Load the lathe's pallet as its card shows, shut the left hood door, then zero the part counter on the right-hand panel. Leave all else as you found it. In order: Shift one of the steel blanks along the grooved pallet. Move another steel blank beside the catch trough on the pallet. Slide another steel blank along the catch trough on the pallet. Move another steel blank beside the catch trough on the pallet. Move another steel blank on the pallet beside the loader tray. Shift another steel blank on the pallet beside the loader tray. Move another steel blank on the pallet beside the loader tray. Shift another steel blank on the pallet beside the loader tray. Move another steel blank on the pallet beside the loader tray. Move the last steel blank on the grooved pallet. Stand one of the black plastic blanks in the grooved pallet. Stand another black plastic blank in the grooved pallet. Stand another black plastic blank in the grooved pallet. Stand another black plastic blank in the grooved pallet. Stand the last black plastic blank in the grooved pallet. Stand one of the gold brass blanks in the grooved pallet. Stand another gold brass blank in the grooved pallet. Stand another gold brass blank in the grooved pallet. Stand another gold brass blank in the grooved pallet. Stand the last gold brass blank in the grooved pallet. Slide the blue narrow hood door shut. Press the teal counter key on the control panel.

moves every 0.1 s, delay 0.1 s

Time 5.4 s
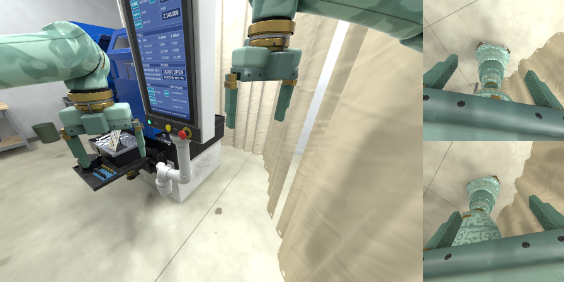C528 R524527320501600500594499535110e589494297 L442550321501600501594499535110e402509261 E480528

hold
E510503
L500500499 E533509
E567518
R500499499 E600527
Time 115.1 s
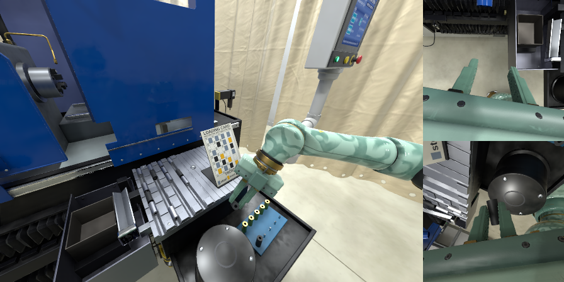C529 R511585315455588488587541471016e607544307 L396543255480587546592500540050e371536182 E477529

R452495504522480492500
R452495505522480492500
R452495505522481492500
R452496506523480492500
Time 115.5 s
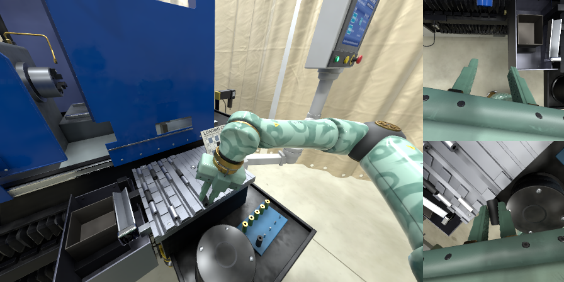C529 R491583317467594506594533510016e581535319 L396543255480586546592500540050e371536182 E477529

R454499507523480492500
R456503509522480492500
R461510512521481492500
R467514514520482493500
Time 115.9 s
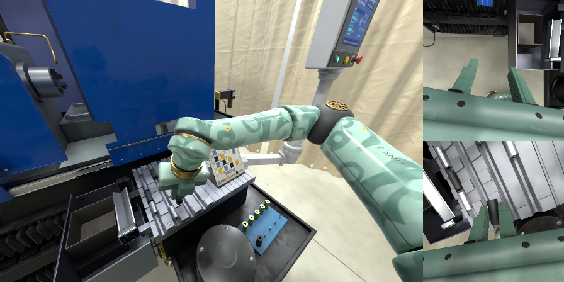C529 R472585321474592527589512544016e557527321 L396543255480586546592500540050e371536182 E477529

R477513512515486495500
R487509508510491497500
R495505504
R499501501
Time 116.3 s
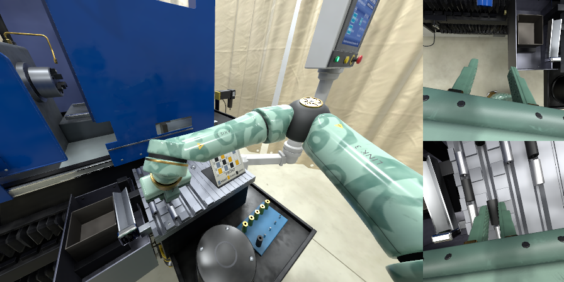C529 R465589324473588538582499558016e549526321 L396543255480586546592500540050e371536182 E477529

R501500500500500500500
hold
R501501500
R501506500500500499500
R501512500
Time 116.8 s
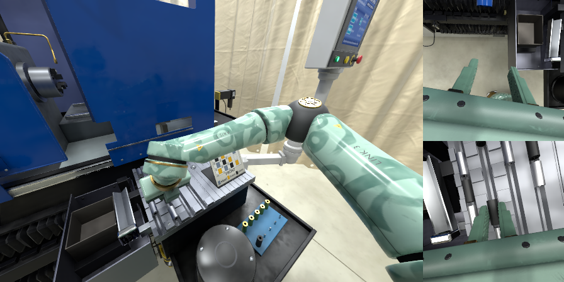C529 R465591324474589538581499558016e549527321 L396543255480586546592500540050e371536182 E477529

R501512499
R501510499
R501505499
R501502500500499500512
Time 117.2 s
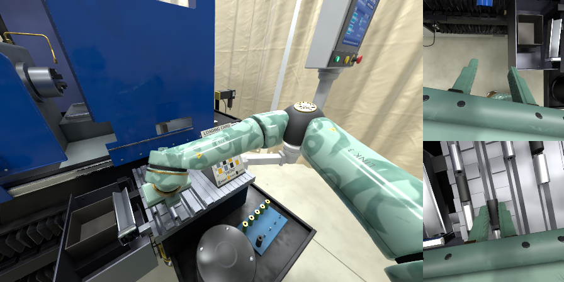C529 R465594324474589538581499558016e548529321 L396543255480586546592500540050e371536182 E477529

hold
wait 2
R500499499
R500496499
R501491499500501501500
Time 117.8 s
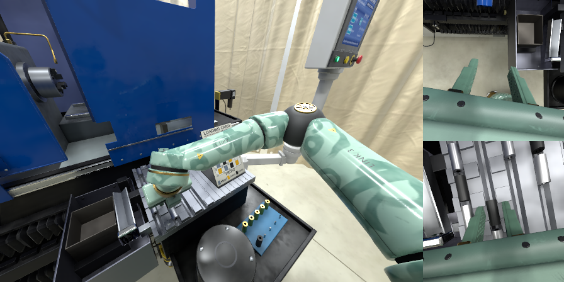C529 R465594324474589538581499559028e549529321 L396543255480586546592500540050e371536182 E477529

R505484497498503502500
R510479494494506503503
R520478490488511504500
R529481487482516506500
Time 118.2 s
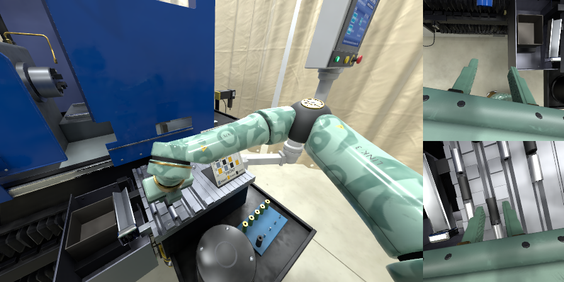C529 R468587323473590535585505553031e555526321 L396543255480586546592500540050e371536182 E477529

R536486487479518508500
R540493488478519508500
R544499490478520508500
R545503492478520508500
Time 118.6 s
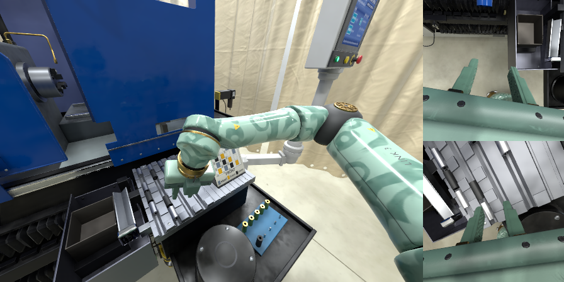C529 R483582318470594515593526524031e575532321 L396543255480586546592500540050e371536182 E477529

R547505493478520508500
R547505493478519508500
R547504493477520508500
R546504494477520508500
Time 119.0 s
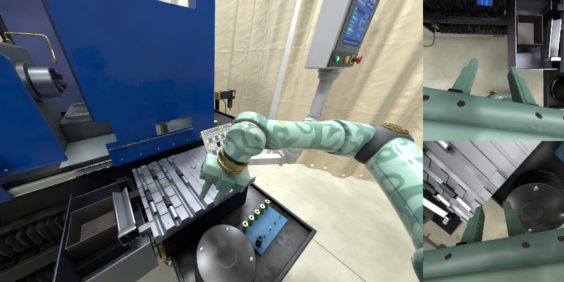C529 R503584315459591495591540487031e601542311 L396543255480586546592500539050e371536182 E477529

R545504494478519508500
R545505494478519508500
R541510496477520508500
R536518498477520508500
